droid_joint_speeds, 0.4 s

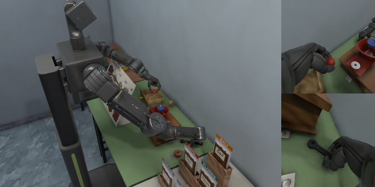R joints 37 29 -44 38 94 -51 -75, 541 -275 -3, -8 6 -99, 61 79 0, 5, tips 15 26 90, 15 49 92, 6 36 57, -8 34 52, -17 33 46. L joints 52 46 -80 114 35 -48 72, 473 59 192, -8 -37 -93, -97 23 0, 23, tips 13 -20 105, 20 -56 105, 6 -56 105, -9 -36 47, -18 -35 43. Torso joints 822. Base. Camera -102 -1066 1058, 32 76 -57, 91 -42 -5

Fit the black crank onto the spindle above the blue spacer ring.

[-0.03, 0.08, -0.02, 0.18, -0.03, 0.00, 0.14, 1.00, 0.000, 0.000, 0.000, 0.000, 0.000, 0.000, 0.000, 0.000, -0.008, 0.000, 0.000, -0.005, -0.001, 0.000, -0.005, 0.00, 0.00, 0.00, 0.00, 0.00, 0.00, 0.00, 0.90, 0.000, 0.000, 0.000, 0.000, 0.000, 0.000, 0.000, 0.000, 0.000, 0.000, 0.000, 0.000, 0.000, 0.000, 0.000, 0.000, 0.000, 0.000, 0.000]
